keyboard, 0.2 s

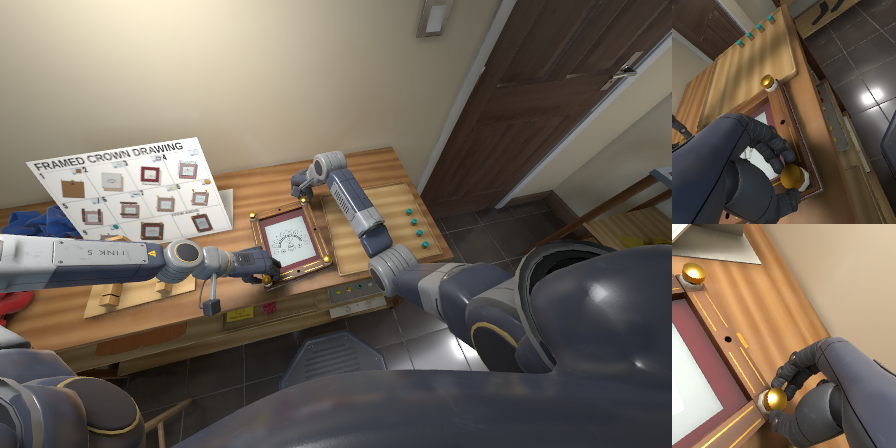R -109 611 500, 0 100 0, -74 0 67, 16, tips 12 32 124, 24 64 126, 6 61 125, -10 40 63, -21 39 57. L -195 613 210, 1 100 0, -90 1 -44, 24, tips 13 -28 124, 24 -70 126, 6 -64 124, -10 -43 56, -22 -42 51. Base. Head -13 57. Camera 1467, 0 84 54, 100 0 0

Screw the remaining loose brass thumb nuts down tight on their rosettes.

R> e21 j1 x16 ring 0 0 -2 little 1 0 -2 L> d1 w1 q21 middle 0 -1 0
